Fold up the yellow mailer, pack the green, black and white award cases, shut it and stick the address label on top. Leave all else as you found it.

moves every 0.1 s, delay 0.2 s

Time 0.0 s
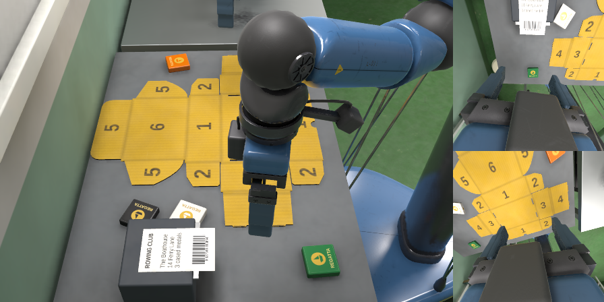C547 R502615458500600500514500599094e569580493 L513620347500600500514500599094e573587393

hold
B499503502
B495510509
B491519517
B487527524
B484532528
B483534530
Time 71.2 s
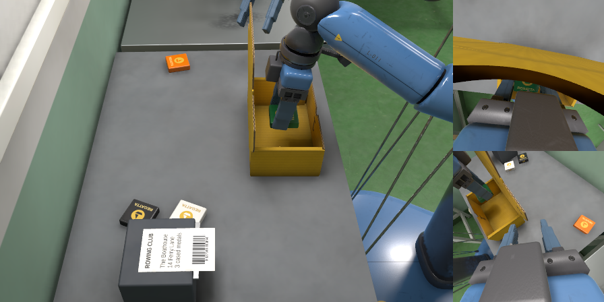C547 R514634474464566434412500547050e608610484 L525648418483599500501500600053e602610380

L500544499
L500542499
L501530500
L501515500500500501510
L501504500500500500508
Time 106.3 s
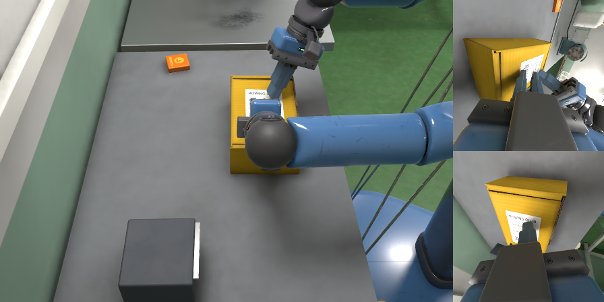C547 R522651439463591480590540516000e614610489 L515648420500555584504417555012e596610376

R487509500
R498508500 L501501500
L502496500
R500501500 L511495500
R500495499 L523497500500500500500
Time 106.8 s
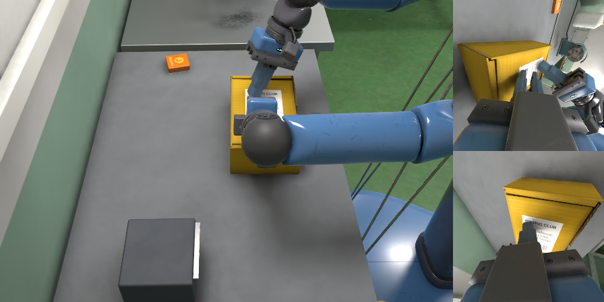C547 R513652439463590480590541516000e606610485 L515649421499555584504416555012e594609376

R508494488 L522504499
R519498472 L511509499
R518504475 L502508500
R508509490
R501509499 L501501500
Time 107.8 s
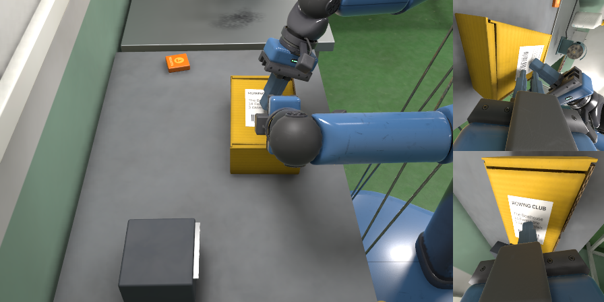C547 R519652430463591480590540516000e607610485 L523645417494555584500416555012e605610377

R508473533504499503540 L509483478500485500500
R510481541509498508540 L503493492
R510486544512497510540 L500499499500499500500
R510486544514497509540 L499501500
R509487538513498507538
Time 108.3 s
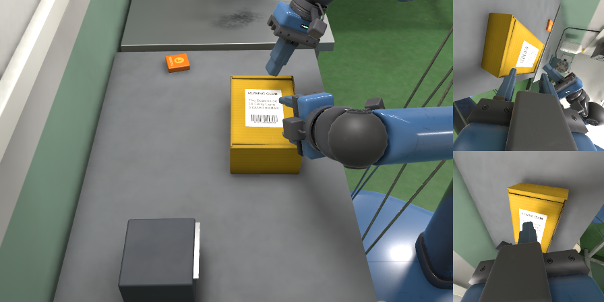C547 R523640446457589486586545522004e614610489 L527636406473555579487416553050e620609380

R508490531510499506500
R506494519507499504500
R502498507
hold
R499500500
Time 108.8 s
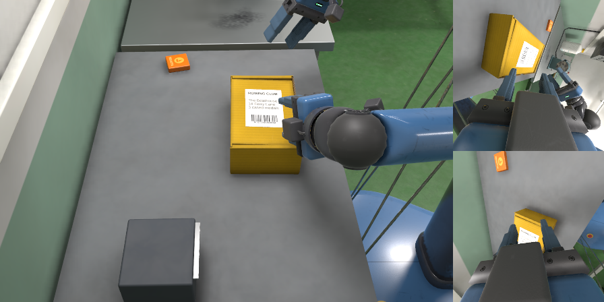C547 R527634462447585500580550534050e627607495 L527636406473555579487416553050e620609380

hold
hold
hold
hold
hold
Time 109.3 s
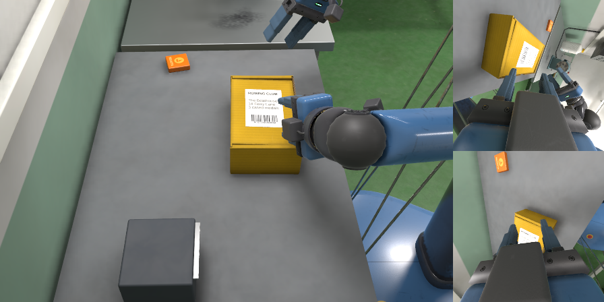C547 R527634462447585501580550534050e627607495 L527636406473555579487416553050e620609380

hold
hold
hold
hold
hold
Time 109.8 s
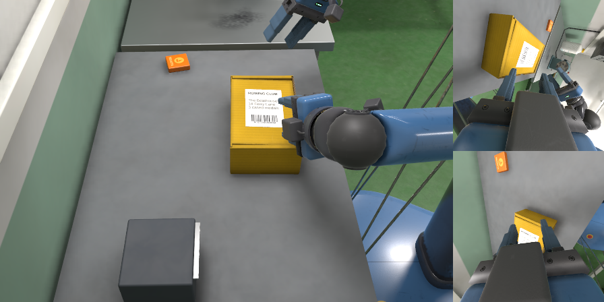C547 R527635462447585501580549534050e627607495 L527636406473555579487416553050e620609380

hold
hold
hold
hold
hold
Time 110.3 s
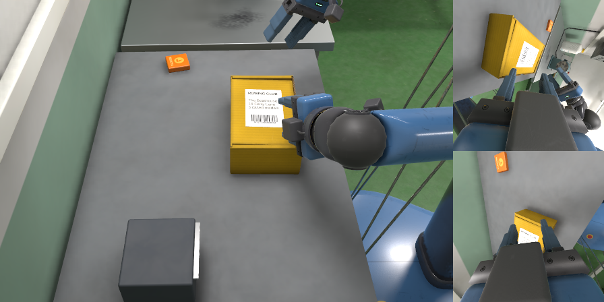C547 R527634462447585501580550534050e627607495 L527636406473555579487416553050e620609380

done
